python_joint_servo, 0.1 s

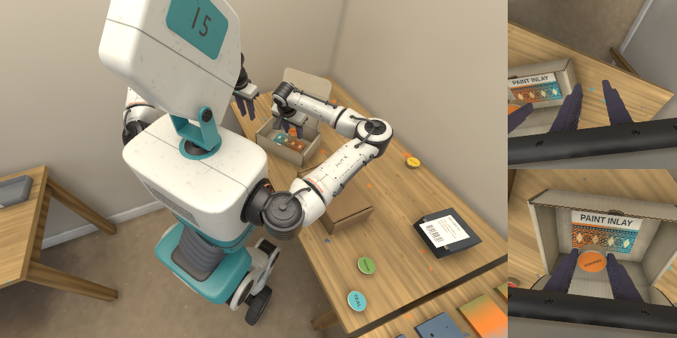R joints 97 20 -93 102 76 -87 86, 501 -46 93, 35 -3 -94, 8 100 -1, 51. L joints 127 36 -118 111 -74 72 -115, 452 151 142, 18 -1 -98, 5 100 0, 37. Torso joints 265. Base. Camera -163 -337 794, 47 37 -80, 56 -83 -6
right.servo_j([1.690, 0.356, -1.627, 1.776, 1.320, -1.516, 1.509])
right.gripper.move(0.051)
left.servo_j([2.211, 0.635, -2.055, 1.946, -1.286, 1.258, -2.014])
left.gripper.move(0.037)
torso.move(0.265)
base.move(0.000, 0.000, 0.000)

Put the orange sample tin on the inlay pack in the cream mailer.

right.servo_j([1.621, 0.304, -1.662, 1.704, 1.243, -1.449, 1.485])
right.gripper.move(0.048)
base.move(0.000, 0.000, 0.001)
